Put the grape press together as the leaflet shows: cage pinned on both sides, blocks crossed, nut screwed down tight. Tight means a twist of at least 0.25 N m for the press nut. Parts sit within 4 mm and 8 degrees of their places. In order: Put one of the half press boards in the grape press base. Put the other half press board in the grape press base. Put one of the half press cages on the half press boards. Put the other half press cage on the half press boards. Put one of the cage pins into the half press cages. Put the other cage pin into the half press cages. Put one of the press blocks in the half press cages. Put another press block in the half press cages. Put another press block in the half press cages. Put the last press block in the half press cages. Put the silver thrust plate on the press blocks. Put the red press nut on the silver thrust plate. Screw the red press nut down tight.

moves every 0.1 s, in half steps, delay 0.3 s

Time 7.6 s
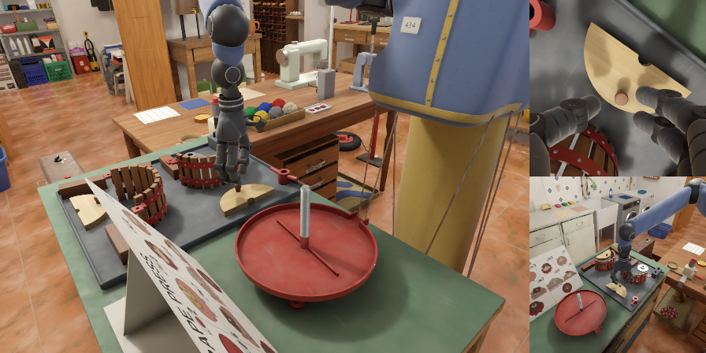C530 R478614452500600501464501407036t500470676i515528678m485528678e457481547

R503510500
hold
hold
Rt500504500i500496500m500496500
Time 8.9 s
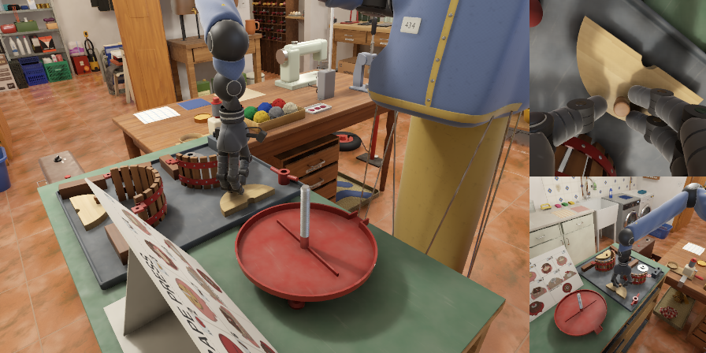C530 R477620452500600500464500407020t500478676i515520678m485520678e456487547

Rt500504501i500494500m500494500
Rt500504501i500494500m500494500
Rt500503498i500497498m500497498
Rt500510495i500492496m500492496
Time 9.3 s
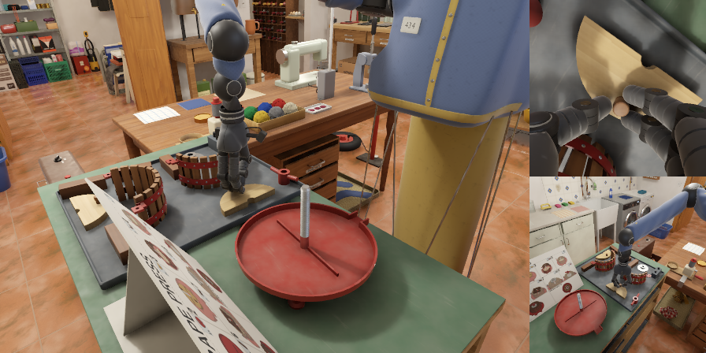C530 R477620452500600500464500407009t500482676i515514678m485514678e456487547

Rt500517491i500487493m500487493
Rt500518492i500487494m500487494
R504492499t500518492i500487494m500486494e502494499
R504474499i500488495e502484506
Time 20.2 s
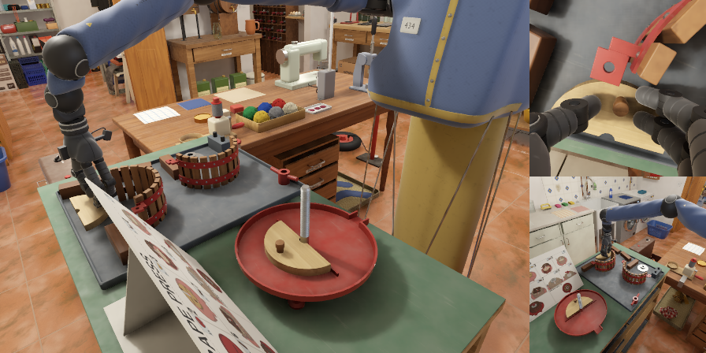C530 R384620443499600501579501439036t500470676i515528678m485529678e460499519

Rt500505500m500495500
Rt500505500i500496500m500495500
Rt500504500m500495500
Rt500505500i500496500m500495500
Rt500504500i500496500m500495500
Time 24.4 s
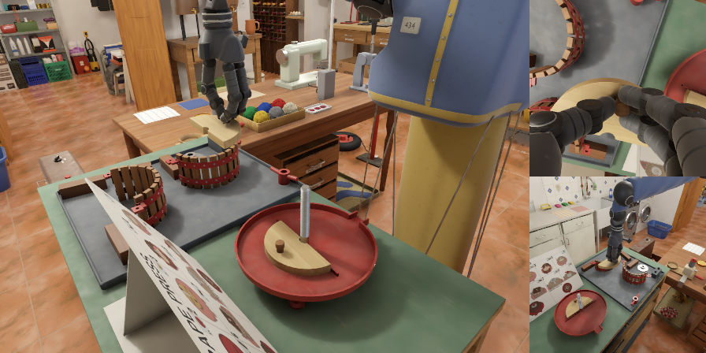C530 R478566439498600501576502435002t500487675i515510677m485513677e469449543

R615502424e531504402
R611508422499502498500e533512398
R604524422e533522398
R597544422499502498500e534536395
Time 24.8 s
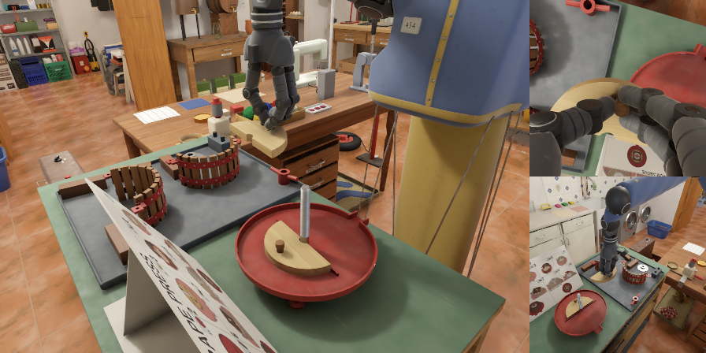C530 R502566426499600501575502434002t500487675i515510677m485513677e474448525

R580570429e527552400
R557592438e518568411
R534608454497502500500e506576432
R514610468e499578450
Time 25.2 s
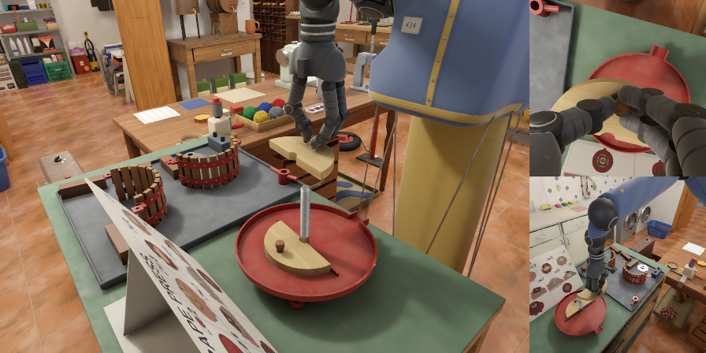C530 R524572409499600501574502433002t500487675i515510677m485513677e482451502

R502596482e493570466
R493576490e492558479
R494548495498500501500
R497520500
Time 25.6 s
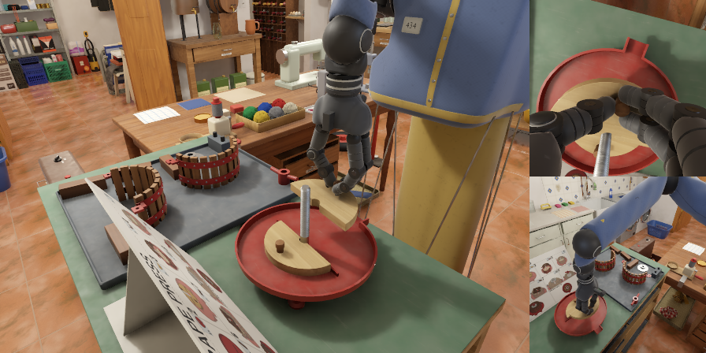C530 R532593399500600502573501432002t500487675i515510677m485513677e485465487

hold
hold
hold
hold
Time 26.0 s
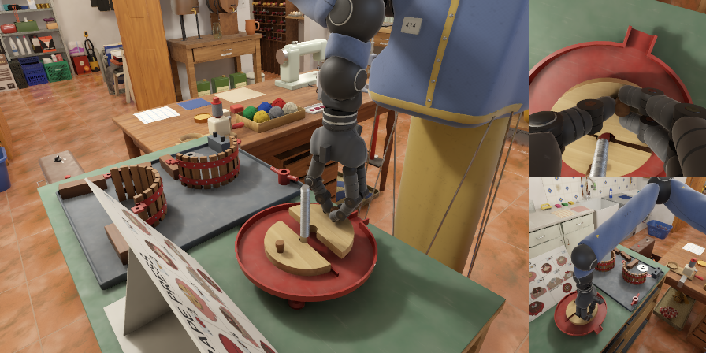C530 R530605397500600501573501432002t500487675i515510677m485513677e484473483

hold
R502500499
Ri500491497m500484493
R502498499
hold
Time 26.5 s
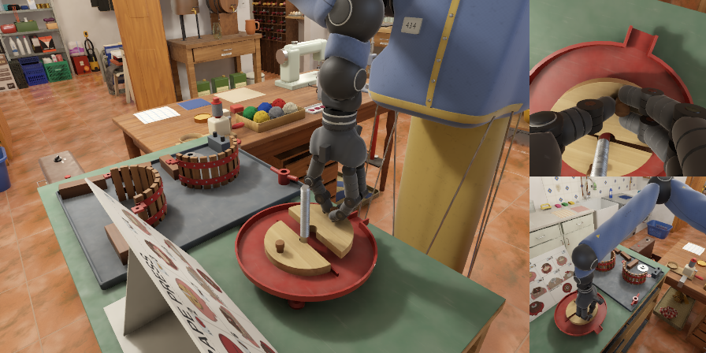C530 R530605397499600501573501432002t500487675i515510677m485513677e484473483

hold
R497506495494506499500
R490516490490510497500
R489522491492508499500
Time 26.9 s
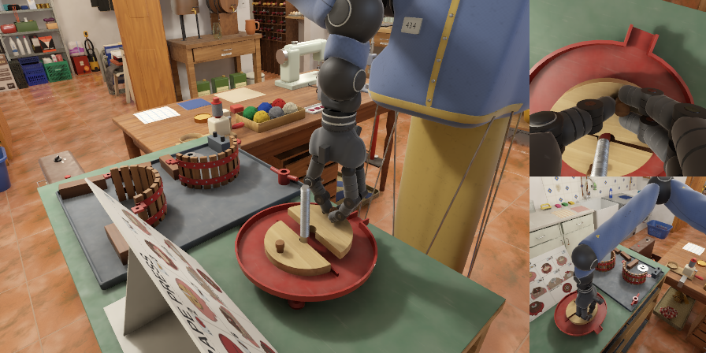C530 R530605397499600501573501432002t500487675i515510677m485512677e484473483

R491518494
R498512497
R500508497
hold
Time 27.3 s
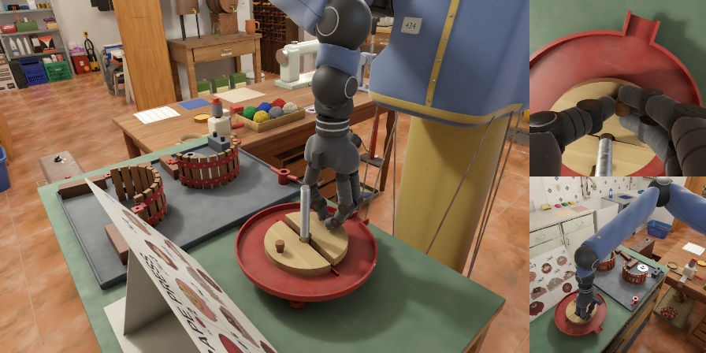C530 R528609395500600496570497429002t500487675i515510677m485512677e481477486

hold
hold
R501498502
R500498503500498500500
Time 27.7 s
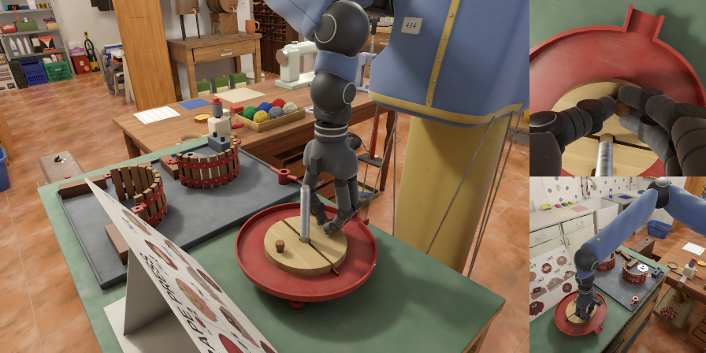C530 R527611395500600496570497429002t500487675i515510677m485512677e481479485

hold
R503496500500498500500
hold
hold
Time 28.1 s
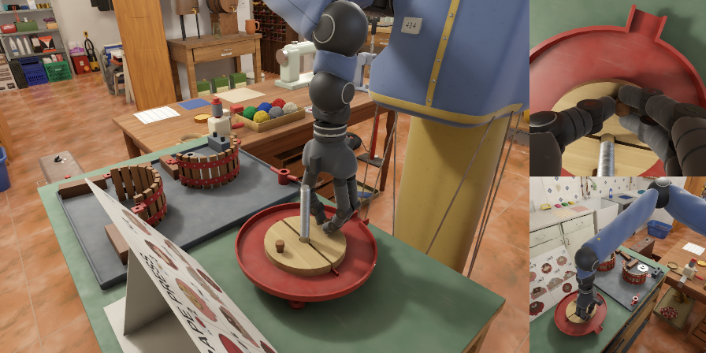C530 R527611396500600496571497429002t500487675i515510677m485512677e480479486

R503498500
hold
Rt500508497i500495499m500491497
Rt500499500i500499500m500499500
Rt500499500i500501500m500501500
Rt500498500i500503500m500503500
Rt500497500i500504500m500504500
Rt500492500i500511500m500508500
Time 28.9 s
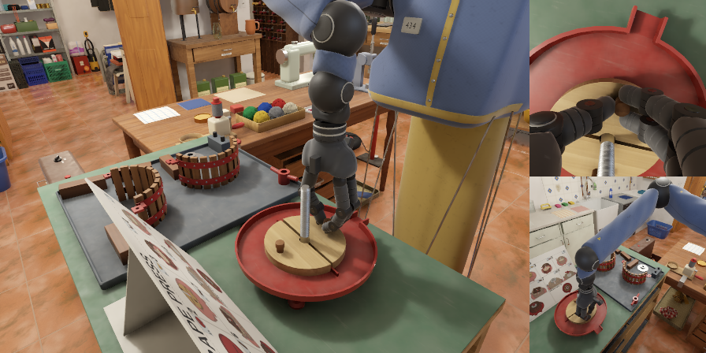C530 R527610396501600496571497430004t500485676i515510678m485513678e480478486

Rt500487500i500519500m500515499
Rm500512500
Ri500508500m500507500
hold
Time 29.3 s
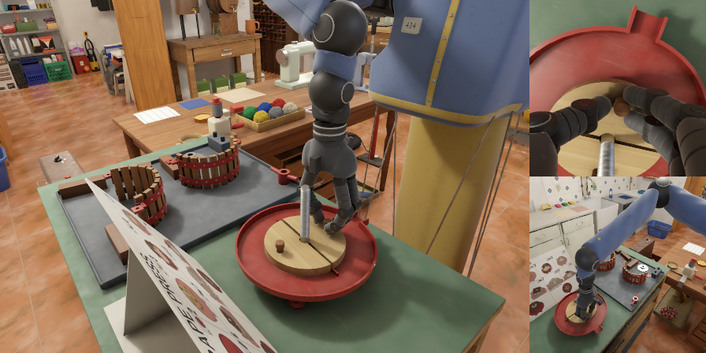C530 R527610396501600496571497430017t500479676i515518677m485520678e480478486

R503484500i500499500
R503460500t500499501i500499501e503474508
R489444515501500502500
R465446544503502500500
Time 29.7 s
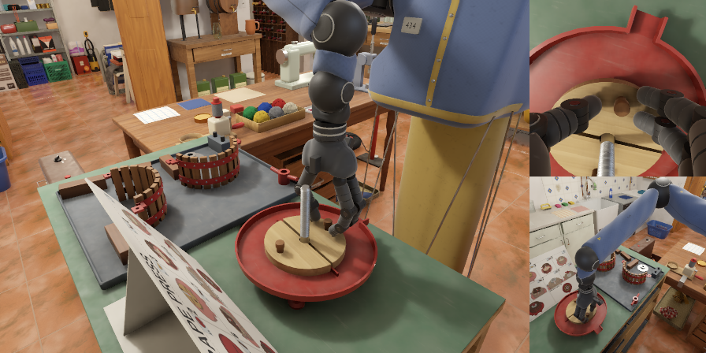C530 R527610396501600496571497430036t500471676i515530677m485529678e480478486

R439460573503504500500e464472574
R420476591504504502500e456478590
R416486599505504504500e456484594
R416490599507504503500e459490595
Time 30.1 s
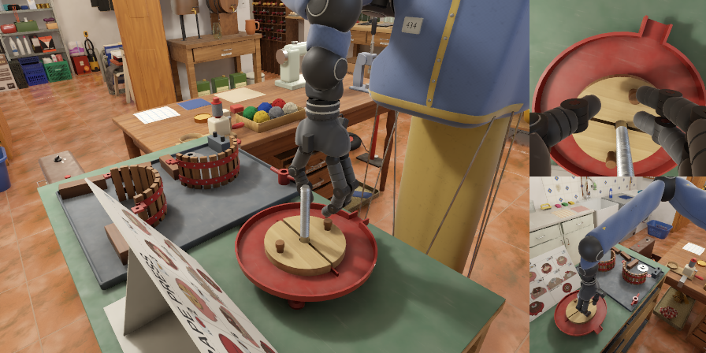C530 R522601402500600497570498429037t500470677i515529678m485529678e479472492

R416488596507504503500e463488597
R417488598507506503500e468490596
R418490599507506503500e472490598
R414486600505504504500e477488599
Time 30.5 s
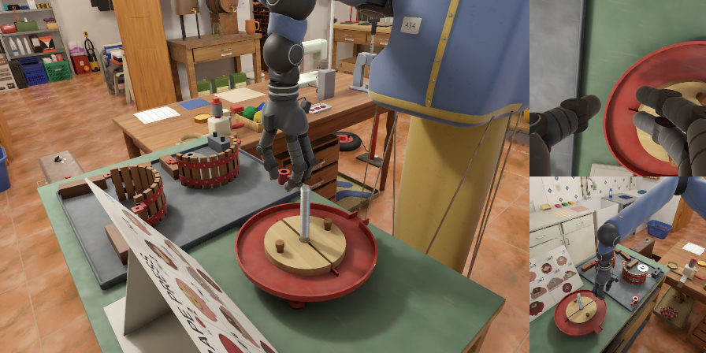C530 R504598422498600499568501427037t500470677i515529678m485529678e470467512

R415486599505504504500e480492597
R414488597507504503500e484496595
R418488595507504503500e487498592
R424490590505504504500e492498586
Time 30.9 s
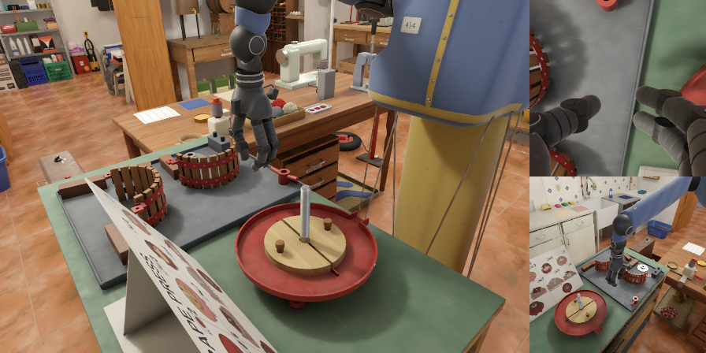C530 R486596443497600502566504425037t500470677i515529678m485529678e464464534

R439496573
R458512552504502502500
R480518527
hold
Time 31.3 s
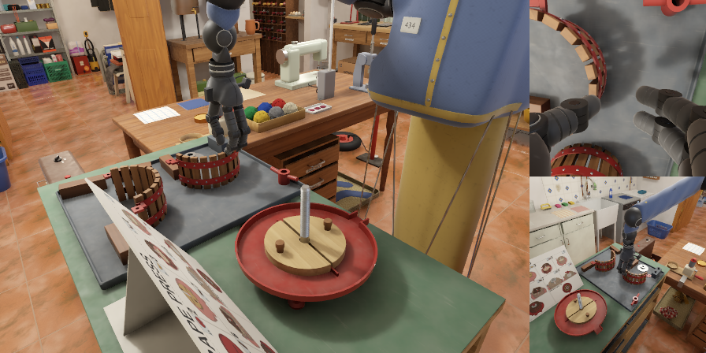C530 R469594463496600505563507423037t500470677i515529678m485529678e462463554

R500500500
hold
hold
hold
